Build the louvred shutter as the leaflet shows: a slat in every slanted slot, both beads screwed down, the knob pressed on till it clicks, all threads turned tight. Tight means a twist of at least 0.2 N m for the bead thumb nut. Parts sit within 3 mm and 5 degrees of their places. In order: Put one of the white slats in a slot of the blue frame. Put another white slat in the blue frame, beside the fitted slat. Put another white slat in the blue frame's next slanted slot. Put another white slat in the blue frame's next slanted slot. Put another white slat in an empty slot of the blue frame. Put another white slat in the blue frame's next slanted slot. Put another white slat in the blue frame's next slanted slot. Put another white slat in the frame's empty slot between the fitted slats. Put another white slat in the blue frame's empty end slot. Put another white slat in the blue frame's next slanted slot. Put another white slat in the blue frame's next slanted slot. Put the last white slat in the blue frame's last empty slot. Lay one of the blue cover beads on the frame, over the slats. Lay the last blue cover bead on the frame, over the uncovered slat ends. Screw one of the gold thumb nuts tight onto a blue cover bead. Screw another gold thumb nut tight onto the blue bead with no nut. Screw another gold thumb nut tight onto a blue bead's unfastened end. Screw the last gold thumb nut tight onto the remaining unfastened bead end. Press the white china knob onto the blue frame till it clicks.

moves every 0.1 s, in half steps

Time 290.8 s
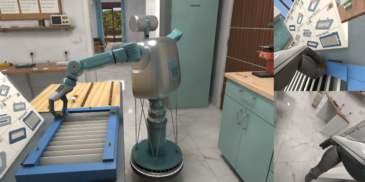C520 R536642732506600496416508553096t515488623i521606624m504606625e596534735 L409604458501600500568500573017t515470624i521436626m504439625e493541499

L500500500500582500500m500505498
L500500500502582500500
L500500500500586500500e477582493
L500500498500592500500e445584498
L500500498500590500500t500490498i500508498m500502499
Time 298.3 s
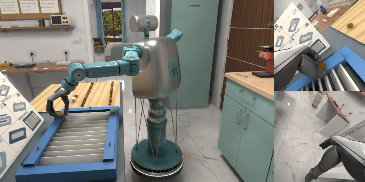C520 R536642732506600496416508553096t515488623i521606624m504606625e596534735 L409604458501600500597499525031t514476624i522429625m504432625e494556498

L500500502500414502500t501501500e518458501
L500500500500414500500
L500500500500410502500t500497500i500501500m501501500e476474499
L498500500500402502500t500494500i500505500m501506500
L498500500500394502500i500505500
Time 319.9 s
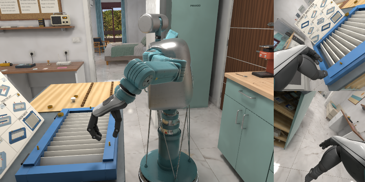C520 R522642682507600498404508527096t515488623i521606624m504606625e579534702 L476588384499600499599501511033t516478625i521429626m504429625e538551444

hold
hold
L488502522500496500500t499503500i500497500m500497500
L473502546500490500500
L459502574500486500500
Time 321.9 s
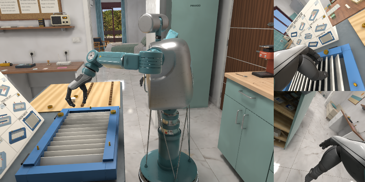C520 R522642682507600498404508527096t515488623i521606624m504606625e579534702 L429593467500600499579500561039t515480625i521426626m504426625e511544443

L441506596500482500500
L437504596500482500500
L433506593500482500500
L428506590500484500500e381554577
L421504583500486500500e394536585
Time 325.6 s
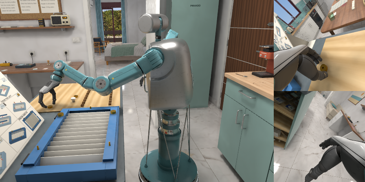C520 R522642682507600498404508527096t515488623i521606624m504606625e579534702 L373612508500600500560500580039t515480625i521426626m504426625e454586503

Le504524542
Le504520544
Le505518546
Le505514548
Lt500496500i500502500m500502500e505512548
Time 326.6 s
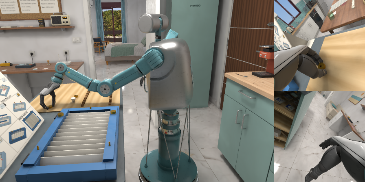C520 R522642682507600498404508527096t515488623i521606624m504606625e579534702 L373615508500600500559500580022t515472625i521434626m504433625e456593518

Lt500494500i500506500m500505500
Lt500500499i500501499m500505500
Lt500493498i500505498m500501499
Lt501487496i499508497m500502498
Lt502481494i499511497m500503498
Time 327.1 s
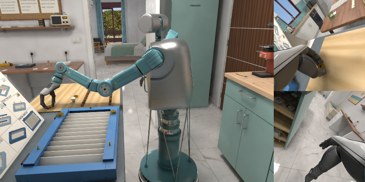C520 R522642682507600498404508527096t515488623i521606624m504606625e579534702 L373615508500600500559500580019t515470625i521436625m504435625e456593518

Lm500505498
hold
Lt502485495
L500498500
L500480500
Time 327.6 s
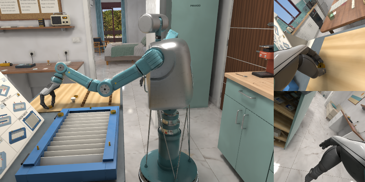C520 R522642682507600498404508527096t515488623i521606624m504606625e579534702 L373614508500600500559500580018t515468624i521436626m504435625e456593518

L500454500
L504426499
L509406498
L536412493e493482507
L568432487e508516502
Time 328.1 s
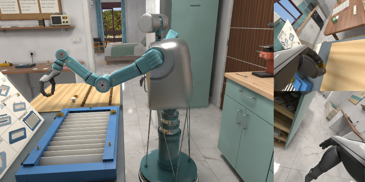C520 R522642682507600498404508527096t515488623i521606624m504606625e579534702 L379594507499600500560500580018t515468624i521436626m504435625e453587519

L591464483500498500500e523544519
L602486477500496498500e534554555
L596500457501490496500e533544559
L578506434499480496500e521526530
L540504410498470498500e502504492
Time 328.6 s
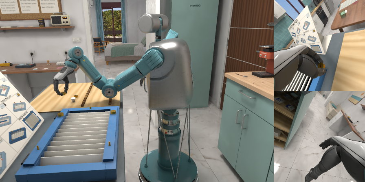C520 R522642682507600498404508527096t515488623i521606624m504606625e579534702 L401591495499600501551500586018t515468624i521436626m504435625e460597527

L503502399498464498500
L481502397498462498500
L477502400498462498500
L490500404498462500500
L507498410498462502500e483468480
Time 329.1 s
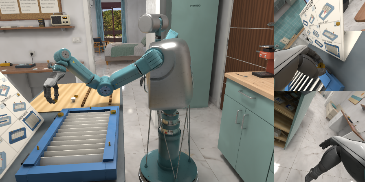C520 R522642682507600498404508527096t515488623i521606624m504606625e579534702 L399591469501600500519500598018t515468624i521436626m504435625e454590516

L525500413500462502500e487472495
L538500420500462500500e488474500
L550500422498462500500e490476498
L558500424498462500500e493480495
L567500425498462500500e494484489
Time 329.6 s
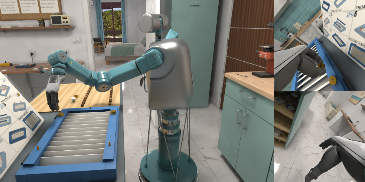C520 R522642682507600498404508527096t515488623i521606624m504606625e579534702 L411591448500600501484499599018t515468624i521436626m504435625e451583515

L575502427498462500500e499494475
L579500430498462500500e499492473
L585500431498462500500e500490469
L587500431500464498500e504496460
L588500434500464498500e508500451
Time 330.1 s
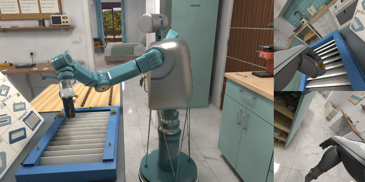C520 R522642682507600498404508527096t515488623i521606624m504606625e579534702 L433591429500600501452499588018t515468624i521436626m504435625e451580507

L588500434498464500500e507494452
L588498434498464500500e504482456
L590498436500464500500t501486496i499512496m501506498e508482449
L588500435500464498500e514486440
L588500434500464498500
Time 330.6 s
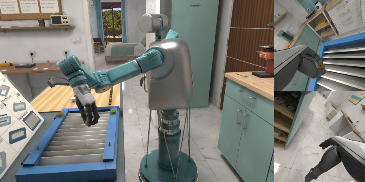C520 R522642682507600498404508527096t515488623i521606624m504606625e579534702 L456591411500600501426500567018t515469624i521437625m505435625e453577493

L588500434498464500500
L585506437498466500500
L578514444500468500500
L552526461500478500500
L526536481498490500500
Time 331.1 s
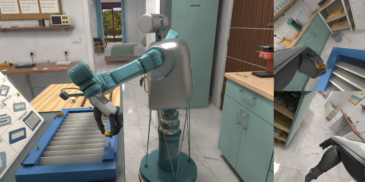C520 R522642682507600498404508527096t515488623i521606624m504606625e579534702 L475596398500600501411500545018t515469624i521437625m505435625e461575476

L507530495
hold
L500502500500500500500
hold
hold
L498502500
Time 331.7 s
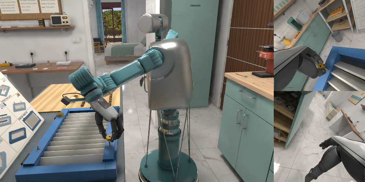C520 R522642682507600498404508527096t515488623i521606624m504606625e579534702 L475598397500600500410500545018t515469624i521437625m505435625e461577477

L496506499
L496510499
L496510499
L498510500
L500510500
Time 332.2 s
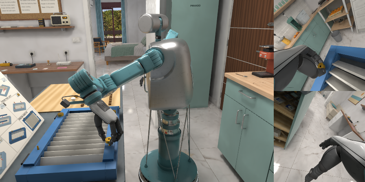C520 R522642682507600498404508527096t515488623i521606624m504606625e579534702 L474601397500600500410500545018t515469624i521437625m505435625e461578477

Lt503484496i500510497
hold
hold
L502506502t502481494i499512496m500507497
L506510503500504500500i499513496
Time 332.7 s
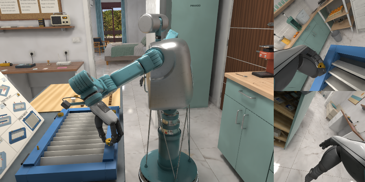C520 R522642682507600498404508527096t515488623i521606624m504606625e579534702 L475602398500600500411500545017t515469625i522437625m505436625e461578477

L504508503500522500500
L504502501500546500500
L502500500500576500500t501480493
L502500500500600500500
L504500501500610500500
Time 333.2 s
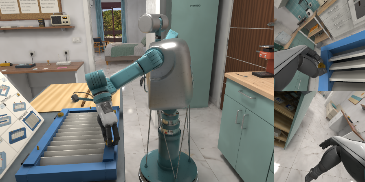C520 R522642682507600498404508527096t515488623i521606624m504606625e579534702 L475603398499600501453499588017t516469625i522437625m504436624e460584484

L504500501498612500500
L504500499498612500500
L504500499498612500500
L503500496500612500500
L503500496500612500500
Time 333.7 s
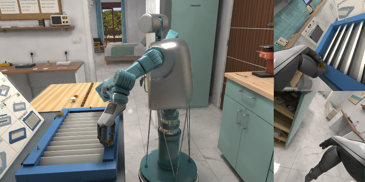C520 R522642682507600498404508527096t515488623i521606624m504606625e579534702 L475603398500600501550499586017t517470625i522438625m504437624e463583478

L503500496500612500500
L503500496498610502500
L503500496500596502500t499480493m500504498
L501498496500580502500e526440452
L501498496500572500500e508406461
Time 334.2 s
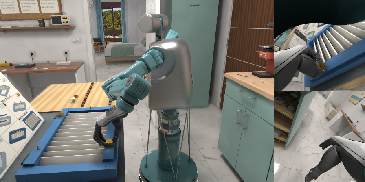C520 R522642682507600498404508527096t515488623i521606624m504606625e579534702 L475603398500600500598500518017t517470625i522438625m504437624e474576462

L499500496500584502500e520390459
L499500496500598500500t499483495i498510497m500504499e549400448
L499500496500592502500t499493498i499504499m500501500e562430453
L499500496498572502500t500501500i500499500m500499500e555460466
L498500498498530502500t500501500m500499500
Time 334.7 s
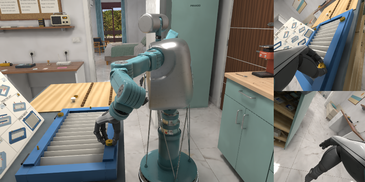C520 R522642682507600498404508527096t515488623i521606624m504606625e579534702 L475603398500600500586500449020t518471625i522436626m504436624e485555451

L498500498498488500500t499501500i501499500m500498500e489480504
L498500498500444500500t499502500i500498500m500497500e459466525
L498500500500408500500t499505500i500495500m500495500
L500500500500390498500t498506499i499493499m500494500
L500500500500388498500m500497501e427478563
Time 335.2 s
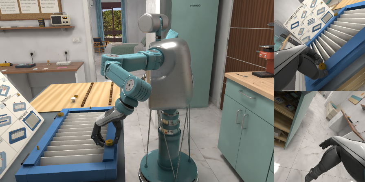C520 R522642682507600498404508527096t515488623i521606624m504606625e579534702 L475603397500600500599500516031t517477625i522430625m504430624e473549459

L502500500500388500500t498502500i499498500m500498501
L502500502500388500500t499500500
L502500502500388498500t499499500
L500500500500388498500
L500500500500392498500
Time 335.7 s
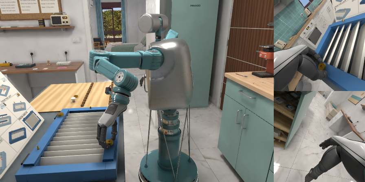C520 R522642682507600498404508527096t515488623i521606624m504606625e579534702 L475603398499600501537499593033t515478624i521429626m504429625e456546479

L500500500498400498500
L500500500498406498500
L498500498500410498500
L498502498500414498500t500499500i500502500m500502500
L498500498500412498500t500495500i500505500m500505500e500570498
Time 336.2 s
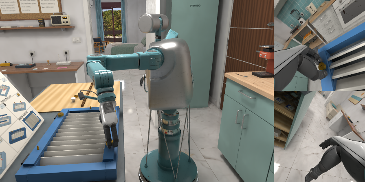C520 R522642682507600498404508527096t515488623i521606624m504606625e579534702 L475603398499600501456499590032t515477624i521430626m504430625e450553490

L498500498500408498500i500506500
L500500498498410498500t500496500i500506500m500505500
L502500500498424500500t500496500i500506500m500505500
L502500500500458500500t500496500i500506500m500505500
L500500500500508500500t500501500i500501500m500505500
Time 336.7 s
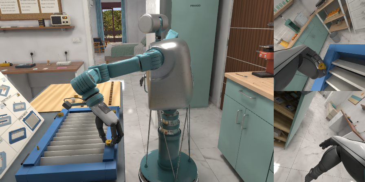C520 R522642682507600498404508527096t515488623i521606624m504606625e579534702 L475603398501600500414501550021t515473625i521437626m504438625e454563483

L500500500500550502500t500499500i500502499m500501500
L498502500500578502500t501491498i499507498m500501499
L498502500500592500500t501484496i499512496m500503498
L498500500500592500500t502479494i499516495m500506497
L500500500500588500500e500434498
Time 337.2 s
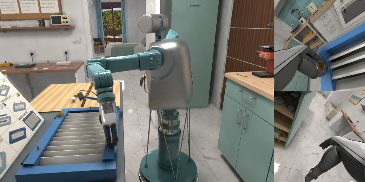C520 R522642682507600498404508527096t515488623i521606624m504606625e579534702 L475603398500600500469499595018t514471624i521437626m504439625e450556490

L500500500500586500500
L500500500500590500500
L500500500500594500500
L500500500498602500500
L500500500498608500500
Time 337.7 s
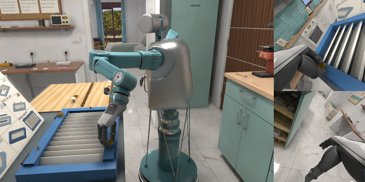C520 R522642682507600498404508527096t515488623i521606624m504606625e579534702 L475603398500600500552500585017t515471624i521438626m504440624e456547480

L500500500500612500500
L500500500500612500500
L500500500500612500500e570506420
L500500500500612500500
L502500500502612500500
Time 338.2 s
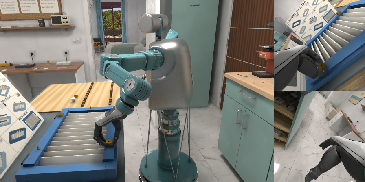C520 R522642682507600498404508527096t515488623i521606624m504606625e579534702 L475603398499600499600501501017t516472625i521438626m504441624e472548460

L502500500502608498500t501486496i499511496m500502499e581502440
L502500500500588498500t500496499i500503499m500501500
L502498500500562500500t500501500i500499500m500499500
L502500500500532500500t499502500i500499500m500499500
Lt499502500i500499500m500498500
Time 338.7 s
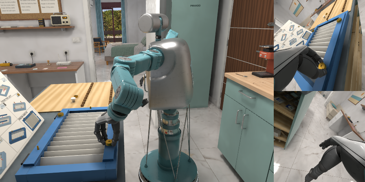C520 R522642682507600498404508527096t515488623i521606624m504606625e579534702 L475603398500600500584500445021t516473625i521435626m504439624e487550450

Lt500503500i500499500m500497500
Lt500506500i500493499m500492500
Lt500504500i500493499m500490500
Lm500493501
Li500499500
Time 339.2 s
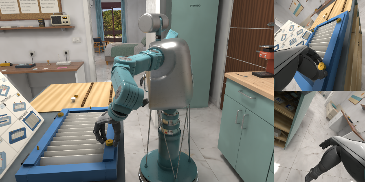C520 R522642682507600498404508527096t515488623i521606624m504606625e579534702 L475603398500600500584500445034t515478625i521428625m504429625e487550450

L500500500500488500500
L500500500500472500500t500499500
L498500500500440500500
L498500500500408500500e432472544
L500500500500392500500
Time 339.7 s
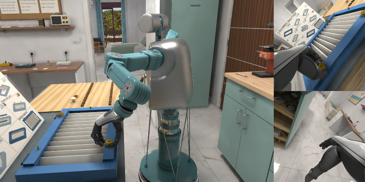C520 R522642682508600498404508527096t515488623i521606624m504606625e579534702 L475603398499600500600501494033t515477625i521429625m504429626e478547455

L500498502500388498500
L500500500500386498500
L502502500500386498500e434480577
L502500500500388498500
L502500502500388498500
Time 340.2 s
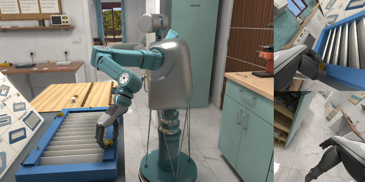C520 R522642682507600498404508527096t515488623i521606624m504606625e579534702 L475603398500600501555499583033t515477625i521429625m504429626e460541474

L500500500498396498500
L500500500498406498500e467498563
L500500500500412498500
L498498500500416500500
L496500497498420498500
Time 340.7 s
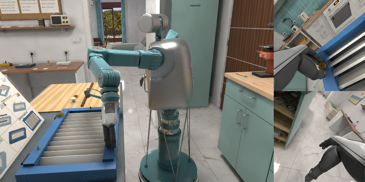C520 R522642682507600498404508527096t515488623i521606624m504606625e579534702 L475603398499600501475499597033t515477625i521429625m504429626e452544489

L496502497500418498500t500494500i500505500m501506500
L500500498500412500500
L502500498498408500500i500505500m500506500
L502500498498418498500t500495500i500505500m500506500
L500500498500440500500t499500500i500505500m500506500
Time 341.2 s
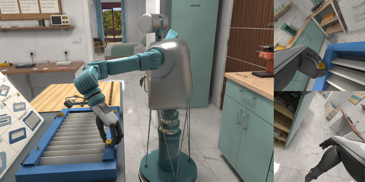C520 R522642682507600498404508527096t515488623i521606624m504606625e579534702 L475603398501600500416501554021t515472625i521435626m504437626e452559486

L500500500500488500500i500501500m500506500
L500500500500534502500t501495499i500503499m500501499
L498500502500568502500t502485496i500507498m500502498
L498500500500586502500t502479493i499512496m500504497e485428534
L498500500500586500500t502478493i499514495m500506497e497400518
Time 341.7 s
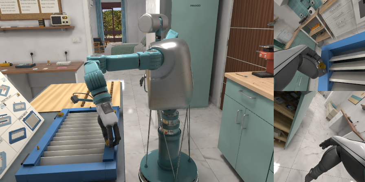C520 R522642682507600498404508527096t515488623i521606624m504606625e579534702 L475603398499600500447499585018t515470624i521436626m504438625e451553490

L500498500500578500500
L500498500498574498500t502480494
L500498500498574498500e534416470
L500498500500574500500i499513496
L502500498500576500500
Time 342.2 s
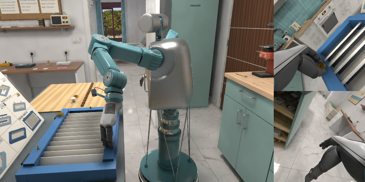C520 R522642682507600498404508527096t515488623i521606624m504606625e579534702 L475603398499600501512500599017t515470624i521436625m503439625e457531485

L500500498500586500500
L500498500500600500500
L500498498500610500500
L500498498500612500500e560512422
L500498500500612500500
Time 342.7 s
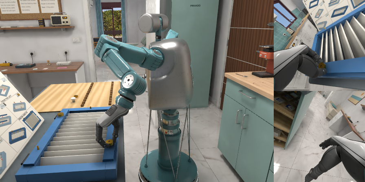C520 R522642682507600498404508527096t515488623i521606624m504606625e579534702 L475603398500600500587500550017t516470625i521436625m504440625e468531468

L500498500500614500500
L500498500500614500500
L500498500500612500500t499480494m501504499
L500498500502598500500t499491497i500506498m500502499
L500498500502576500500t500501500i500501500m499500500
